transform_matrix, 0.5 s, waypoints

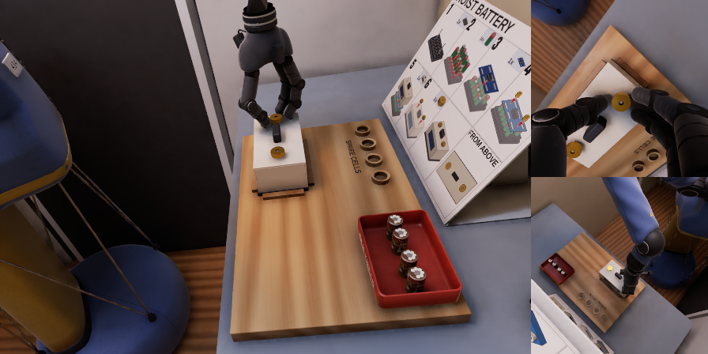R 592 -435 123, 0 -1 -100, 99 14 0, 30, tips 0 -27 176, 15 25 178, -15 27 178. Base. Camera 287 -1038 515, 30 71 -64, 86 -50 -15
matrix: -0.143 0.990 -0.001 0.592 0.990 0.143 -0.008 -0.435 -0.008 -0.002 -1.000 0.123; gripper: 0.030; thumb: 0.000 -0.027 0.176; index: 0.015 0.025 0.178; middle: -0.015 0.027 0.178
base: 0.000 0.000 0.000

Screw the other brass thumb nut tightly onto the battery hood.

matrix: -0.883 0.469 -0.002 0.593 0.469 0.883 -0.003 -0.437 0.000 -0.004 -1.000 0.128; thumb: 0.000 -0.027 0.177; index: 0.015 0.025 0.177; middle: -0.015 0.026 0.178
